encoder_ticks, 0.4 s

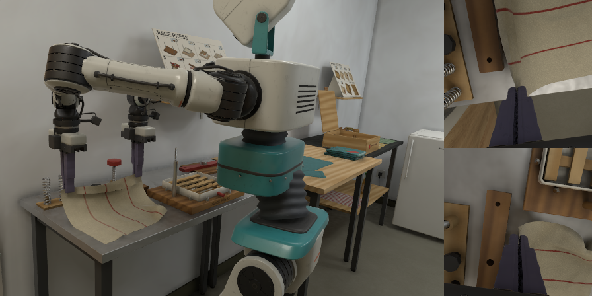R joints 98 0 -111 73 -75 73 -11, 476 42 97, -1 0 -100, -98 17 1, 2. L joints 100 44 -115 85 -81 74 118, 520 280 96, -1 0 -100, -98 17 1, 2. Torso joints 359. Base. Camera -313 898 450, 47 -86 -21, -87 -49 7
3165,2045,784,2874,1199,2874,1921,2,3189,2549,743,3020,1131,2885,3395,2,359,0,0,2048

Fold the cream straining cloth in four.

3164,2044,783,2873,1196,2871,1923,1,3190,2550,743,3022,1127,2882,3397,0,359,0,0,2048
